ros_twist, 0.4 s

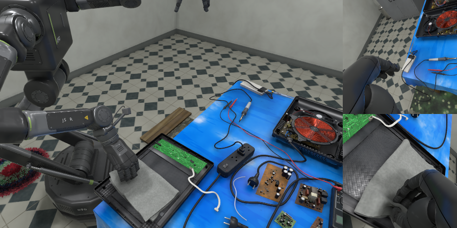R 326 -428 30, -6 6 -100, 70 -71 -9, 6, tips 16 40 121, 21 61 124, 4 62 124, -12 61 121, -28 63 109. L 600 -4 447, -1 0 -100, -100 0 1, 96, tips 15 12 123, 21 -106 124, 4 -106 125, -13 -107 122, -28 -104 102. Camera 428 -914 667, 8 77 -63, 99 -10 0

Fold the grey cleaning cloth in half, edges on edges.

right_twist: {linear: {x: -0.001, y: -0.001, z: 0.051}, angular: {x: 0.00, y: 0.00, z: 0.00}}
right_gripper: {position: 0.000}
right_thumb: {thumb_x: 0.000, thumb_y: 0.010, thumb_z: -0.002}
right_index: {index_x: -0.001, index_y: -0.009, index_z: -0.001}
right_middle: {middle_x: 0.002, middle_y: -0.007, middle_z: -0.001}
right_ring: {ring_x: 0.000, ring_y: -0.009, ring_z: 0.000}
right_little: {little_x: 0.002, little_y: -0.007, little_z: 0.000}
left_twist: {linear: {x: 0.000, y: 0.000, z: 0.000}, angular: {x: 0.00, y: 0.00, z: 0.00}}
left_gripper: {position: 0.096}
left_thumb: {thumb_x: 0.000, thumb_y: 0.000, thumb_z: 0.000}
left_index: {index_x: 0.000, index_y: 0.000, index_z: 0.000}
left_middle: {middle_x: 0.000, middle_y: 0.000, middle_z: 0.000}
left_ring: {ring_x: 0.000, ring_y: 0.000, ring_z: 0.000}
left_little: {little_x: 0.000, little_y: 0.000, little_z: 0.000}
